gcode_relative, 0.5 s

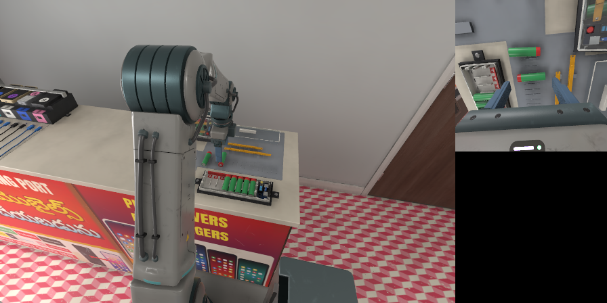R 88 -496 56, 1 0 -100, 0 -100 0, 80. Base. Head -77 42. Camera -58 69 583, 16 -72 -68, -98 -22 0

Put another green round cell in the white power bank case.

G91 G1 X-1.9 Y-0.8 Z-28.3 A0.0 B0.0 C0.0 S72.9
